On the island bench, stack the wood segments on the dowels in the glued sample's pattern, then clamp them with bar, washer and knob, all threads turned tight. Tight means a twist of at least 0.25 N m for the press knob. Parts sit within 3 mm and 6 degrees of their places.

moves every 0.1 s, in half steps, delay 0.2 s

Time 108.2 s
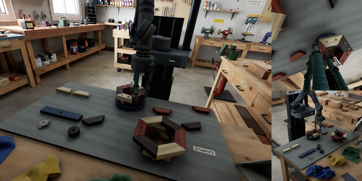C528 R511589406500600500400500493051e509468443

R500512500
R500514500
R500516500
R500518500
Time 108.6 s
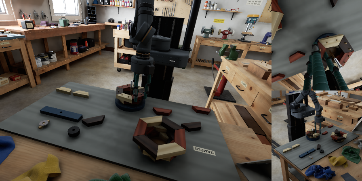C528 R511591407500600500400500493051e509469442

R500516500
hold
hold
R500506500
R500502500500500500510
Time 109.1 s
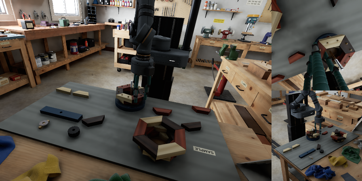C528 R511592407500600500400500493051e509470441

R501502498500500500509
hold
R500498500
hold
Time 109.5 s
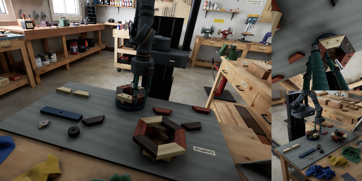C528 R511593407500600501400500493060e509470441

hold
hold
R500494500500498500507
R501484498
R507466497
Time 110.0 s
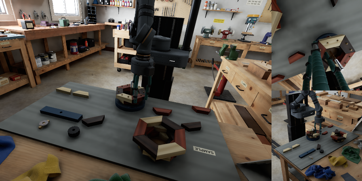C528 R511592407500600500400500493061e509470441

R516452493500496500500
R536454484500488500500
R559464473500482500500
R583480462500476500500
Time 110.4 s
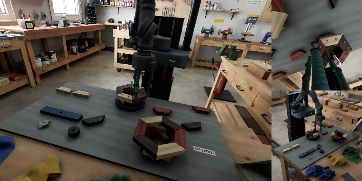C528 R513585406500600500400500491068e510466444

R600496454501470498500
R608510452503468499500
R608522452500468500500
R608538452498466499500
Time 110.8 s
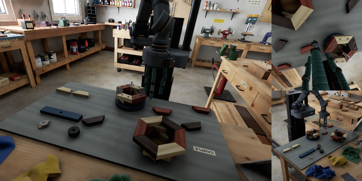C528 R530580398500600500404500473068e519465440

R608552452498466499500
R606562451498468499500
R602564453498470499500e575564448
R585554461498474499500e560560460
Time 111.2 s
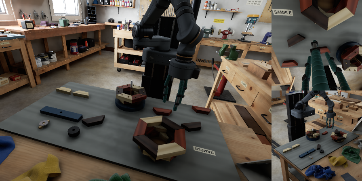C528 R554588388500600501414500450068e535474427

R563540471497480498500
R537524483497488498500
R515516491
hold
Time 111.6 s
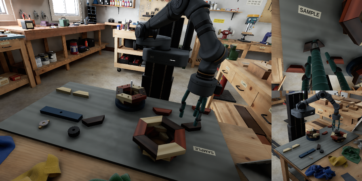C528 R573600380499600501425500434068e550486417

hold
R499498502
hold
hold
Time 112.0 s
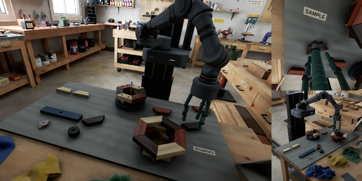C528 R575602378500600500426500432068e551488416

hold
R498506499500498500500
R500512500
R501520498
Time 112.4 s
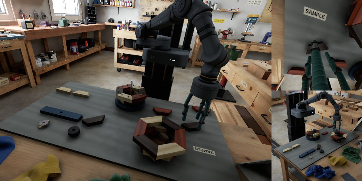C528 R575602379500600500426500432068e551488416

R501524498500500500475
R500520500
R500514500
R500506500
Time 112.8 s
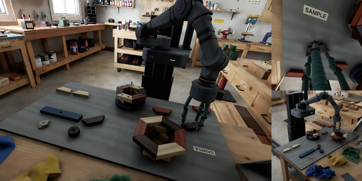C528 R575606378500600500427500432067e552490415

R500502500
hold
hold
hold
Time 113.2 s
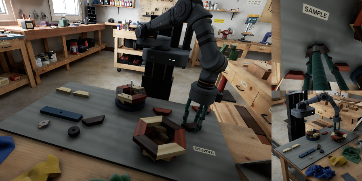C528 R575607378500600500427500432052e552492414

hold
R495498504500504500500
R487494513500508500500
R469478530500518500500
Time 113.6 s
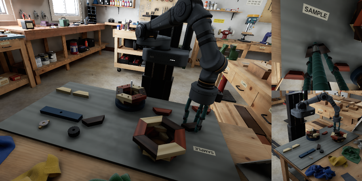C528 R575607378500600500427500432051e552492414

R449462551501530498500
R429444573501544498500
R415432588502554501500
R407426593502558501500
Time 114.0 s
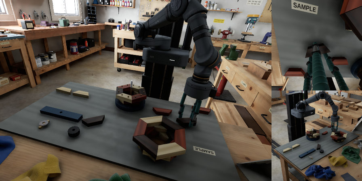C528 R568603385500600500418500443051e547485420

R406430595503558499500
R406442595504558500500
R406456595504558500500
R409474594503556502500
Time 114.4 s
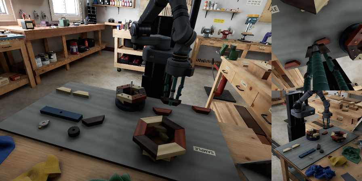C528 R549587404501600498402501481051e531468440

R411490591503554502500
R424500577503548502500e460488560
R440506562503538499500
R462510538502524501500
